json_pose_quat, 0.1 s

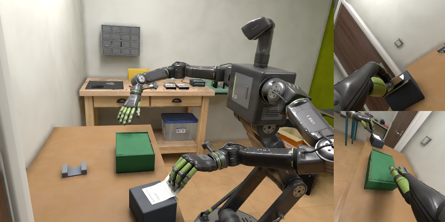R 593 -125 113, -5 10 -99, 46 89 6, 29, tips 56 104 74, 26 143 97, 4 153 102, -18 145 97, -40 123 85. L 506 378 101, 70 20 -69, -66 -19 -73, 0, tips 15 -44 123, 21 -55 125, 4 -55 125, -13 -52 121, -27 -53 110. Base. Camera 680 984 547, -21 -93 -32, -98 20 5
{"right": {"position": [0.593, -0.125, 0.113], "rotation": [0.038, -0.233, -0.971, -0.041], "gripper": 0.029, "thumb": [0.056, 0.104, 0.074], "index": [0.026, 0.143, 0.097], "middle": [0.004, 0.153, 0.102], "ring": [-0.018, 0.145, 0.097], "little": [-0.040, 0.123, 0.085]}, "left": {"position": [0.506, 0.378, 0.101], "rotation": [0.316, -0.732, 0.554, -0.239], "gripper": 0.000, "thumb": [0.015, -0.044, 0.123], "index": [0.021, -0.055, 0.125], "middle": [0.004, -0.055, 0.125], "ring": [-0.013, -0.052, 0.121], "little": [-0.027, -0.053, 0.110]}, "base": [0.000, 0.000, 0.000]}

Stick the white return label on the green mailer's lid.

{"right": {"ring": [-0.018, 0.144, 0.098]}, "left": {"position": [0.511, 0.379, 0.127], "rotation": [0.332, -0.725, 0.547, -0.254], "thumb": [0.017, -0.055, 0.119], "index": [0.020, -0.048, 0.123], "middle": [0.005, -0.051, 0.124], "ring": [-0.012, -0.051, 0.121]}}
